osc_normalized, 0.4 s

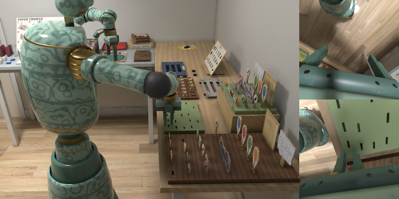R 414 -279 32, 1 0 -100, 91 -42 0, 18. L 320 222 220, 0 0 -100, 0 100 0, 110. Base. Camera -122 -1271 748, 36 81 -47, 91 -42 -2

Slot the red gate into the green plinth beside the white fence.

[-0.194, -0.413, -0.039, 0.000, 0.000, 0.000, 0.67, 0.000, 0.000, 0.000, 0.000, 0.000, 0.000, -1.00, 0.000, 0.000, 0.000]
